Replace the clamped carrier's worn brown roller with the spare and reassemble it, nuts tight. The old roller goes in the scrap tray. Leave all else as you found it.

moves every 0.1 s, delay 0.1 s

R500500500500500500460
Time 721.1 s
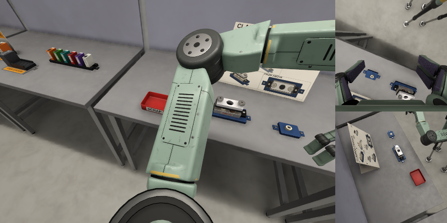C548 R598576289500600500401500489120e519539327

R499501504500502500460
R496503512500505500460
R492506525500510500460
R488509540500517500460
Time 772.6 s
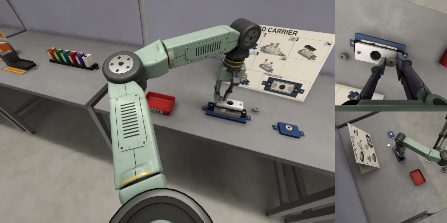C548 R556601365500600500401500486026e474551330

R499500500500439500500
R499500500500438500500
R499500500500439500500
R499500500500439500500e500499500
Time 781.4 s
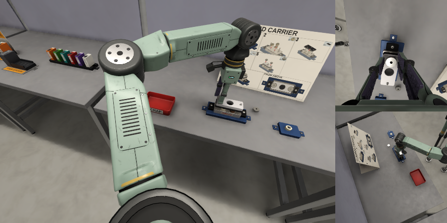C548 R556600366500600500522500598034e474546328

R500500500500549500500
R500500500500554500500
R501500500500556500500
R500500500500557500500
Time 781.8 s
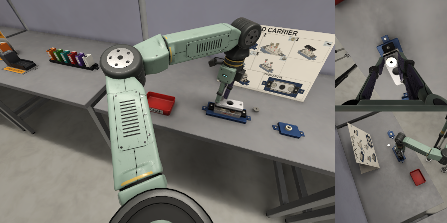C548 R556600365500600500580500559034e474550330

R500500500500556500500
R500501500500556500500e500514504
R500500500500556500500
R500500500500557500500
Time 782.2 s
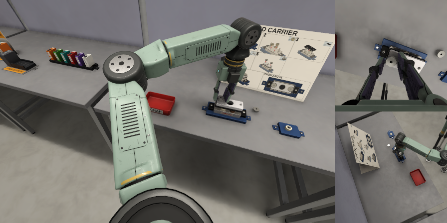C548 R556601365500600500598500482034e474555332

R500500500500557500500e500501500
R500501500500556500500e500496499
R500500500500556500500
R500500500500556500500
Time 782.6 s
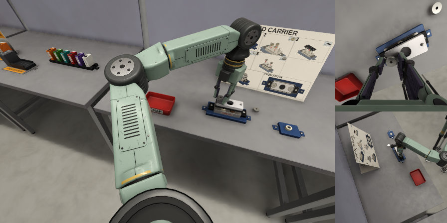C548 R556600366500600500553500415034e474556332

R500500500500556500500e500500500
R500500500500555500500e499494498
R500499500500556500500
R500500500500556500500
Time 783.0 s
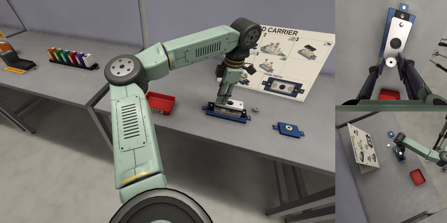C548 R556600365500600500473500404034e474556332

R500501501500555500500e500500500
R500500500500556500500e500495499
R500499500500556500500
R500500500500555500500
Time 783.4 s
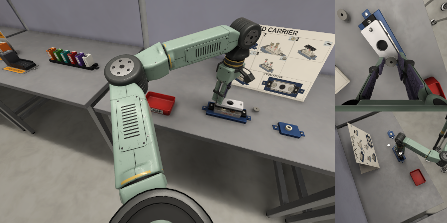C548 R556600366500600500411500454034e474556332

R500501500500555500500e500499500
R500500500500557500500e500492498
R500499500500556500500
R500500500500552500466
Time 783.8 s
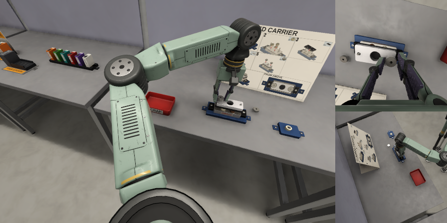C548 R556600366500600500406500534034e474556332

R500501500500536500500
R500500500500519500500
R500500500500507501500
hold
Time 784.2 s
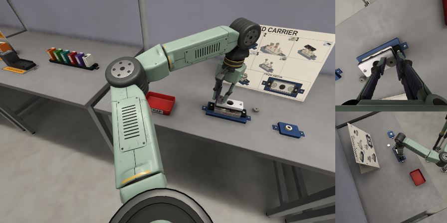C548 R556600365500600500431500572026e474557332

R500500500500500500500
hold
R499499500500497500500
R500499500500484500500
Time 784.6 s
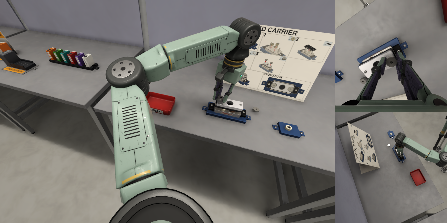C548 R556600365500600500431500572025e474557332

R500499500500469500500
R500499500500455500500
R499499500500447500500
R499499500500442500500
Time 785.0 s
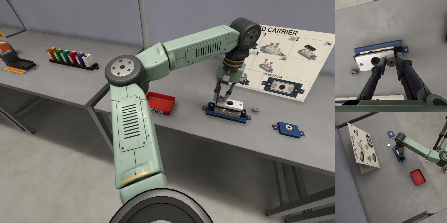C548 R556600365500600500405500530025e474554331

R499499500500442500500
R500499500500443500500
R500499500500442500500
R500499499500442500500
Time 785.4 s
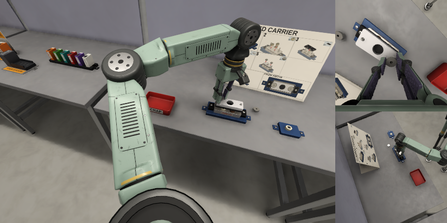C548 R556600366500600500415500448025e474550330

R500499499500443500500
R500499499500442500500
R500500499500442500500e501496499
R500500499500442500500
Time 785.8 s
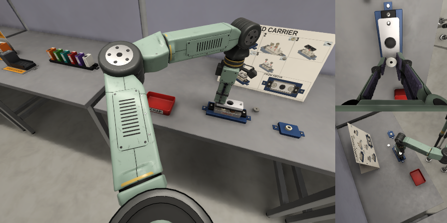C548 R556600366500600500482500402025e474545328

R500499499500442500500e500495498
R500499499500442500500e500502501
R500499500500442500500
R500499500500441500500e501500500
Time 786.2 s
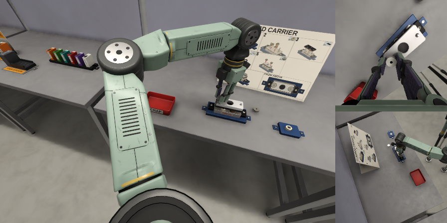C548 R556600365500600500562500422025e474545328

R500500500500443500500e500503501
R500499500500442500500
R500499500500442500500e500502501
R500499500500442500500e500504502
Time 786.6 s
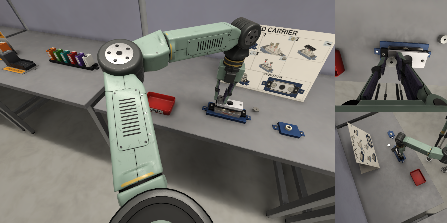C548 R556600365500600500600500495025e474545328

R500499500500442500500
R500499500500443500500e501500500
R500499500500442500500
R500499500500441500500e501494498
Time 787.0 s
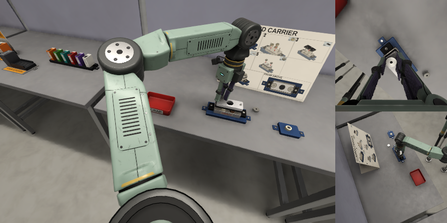C548 R556600366500600500570500571025e474545328

R500498500500444500500
R500498500500456500500
R500499500500472500500
R500499500500486500500
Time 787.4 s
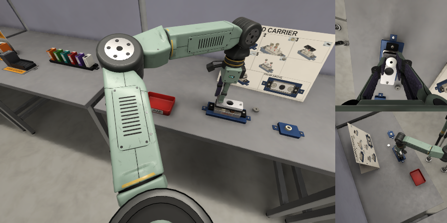C548 R556600366500600500507500600025e475540326

hold
R500500500500499500500
hold
hold
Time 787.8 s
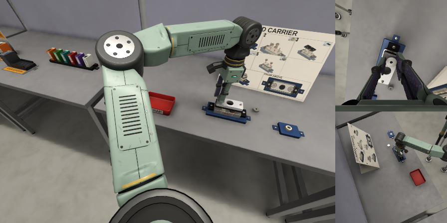C548 R556600366500600500498500600025e475540326

R500496500500501500500
R499493501500504500500
R496495507500515500500
R492499513500529500500
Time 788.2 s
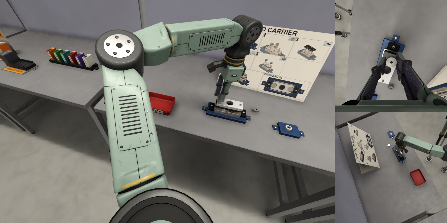C548 R556598366500600500503500600025e475540326

R488504520500544500500
R486510525500553500500
R485518527500557500500
R484524527500559500500
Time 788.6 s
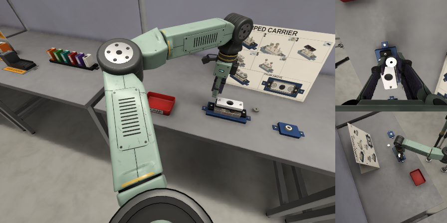C548 R551600375500600499564500577025e473549329

R484527526501559500500
R486526525501556500500
R489523520501545500500
R492520514501531500500
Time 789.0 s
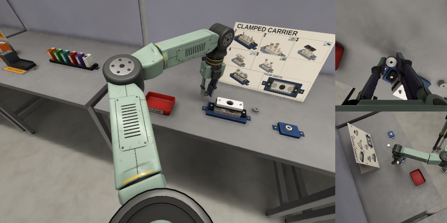C548 R544611386500600499600500506025e473558332

R495516507501517500500
R498512502
R500507500
R501504500
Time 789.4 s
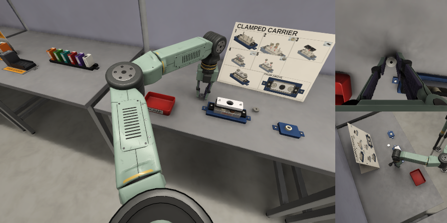C548 R543618388500600500599500484025e472561332

R500501500
R500501499500500500512
hold
hold
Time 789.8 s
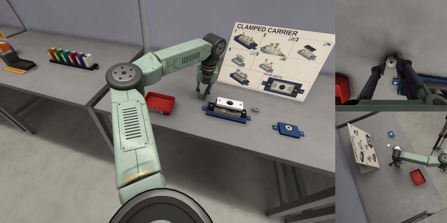C548 R543619388500600500599500484027e472561332

hold
hold
hold
R500493500
R500484500500500500520
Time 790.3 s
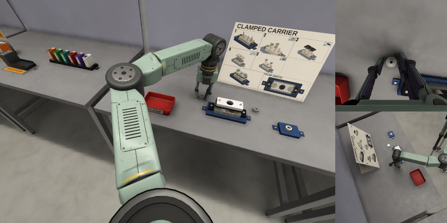C548 R543619388500600500599500484037e472561332

R501470499500502500500
R504461496500507500500
R511460489500522500500
R518469480499538500500
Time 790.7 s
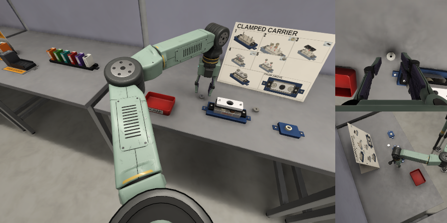C548 R544605387500600501597500477057e474554331

R524482474500550500500
R526493471500556500500e507505503
R527498470500557500500
R528500470499558501500
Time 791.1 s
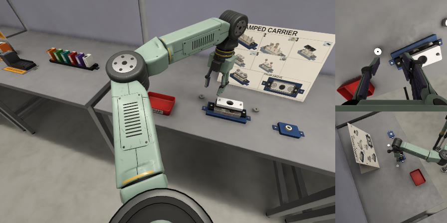C548 R554598376500600501555500417057e477554332

R526500472500555501500
R524501473500551500500
R516504481499536500500e507500501
R510508489499522500500e504494499
